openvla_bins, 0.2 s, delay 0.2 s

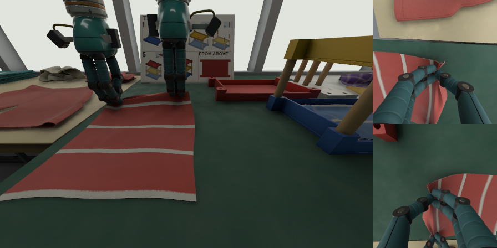R -23 -80 289, 0 85 53, 2 53 -85, 0, tips 0 -10 146, 12 2 147, -12 0 147. L -173 -66 302, 0 85 53, 0 -53 85, 0, tips 0 7 147, 12 -6 148, -12 -5 147. Base. Head 0 32. Camera 144, 0 -85 -53

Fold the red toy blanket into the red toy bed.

128 119 123 128 128 128 0 128 128 128 128 128 128 128 128 128 127 117 120 128 128 128 0 128 128 128 128 128 128 128 128 128 128 128 128 128 128
